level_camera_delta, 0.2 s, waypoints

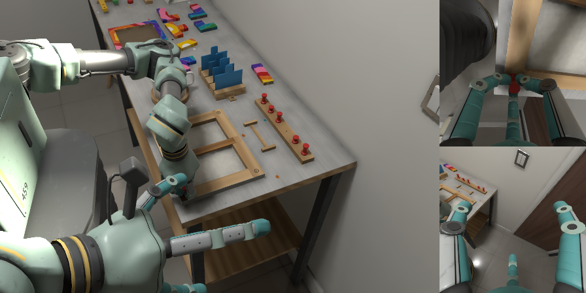R -12 394 234, 72 47 51, 50 16 -85, 142, tips 0 -82 147, 71 41 147, -71 41 147. L -84 755 570, 8 100 2, 46 -6 89, 7, tips 0 13 146, 11 -5 144, -9 -4 145. Base. Camera 790, 0 72 70, 100 -1 0

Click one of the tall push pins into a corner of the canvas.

R502501501500500500500 L501516501500500501493t500485492i484508492m518509489 B500500500
